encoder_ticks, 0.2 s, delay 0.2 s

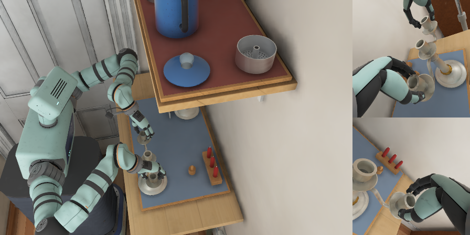R joints 136 91 -97 125 114 -84 84, 483 -233 237, 0 -1 -100, 100 5 0, 36, tips 12 15 104, 21 64 105, 5 65 105. L joints 113 45 -59 113 112 -100 90, 445 -37 237, 0 1 -100, -81 59 1, 37, tips 13 -15 104, 19 -65 106, 5 -64 105. Torso joints 167. Base. Camera 566 -798 1273, 1 63 -78, 100 -5 -3
3596,3085,940,3465,3343,1088,3009,36,12,15,104,21,64,105,5,65,105,3335,2560,1378,3330,3322,909,3077,37,13,-15,104,19,-65,106,5,-64,105,167,0,0,2048

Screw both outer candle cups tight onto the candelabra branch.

3479,3134,1023,3369,3543,1257,2349,26,12,21,105,20,58,105,5,60,105,3550,2509,1166,3289,3435,785,3587,25,13,-21,105,20,-57,105,5,-57,105,166,0,0,2048
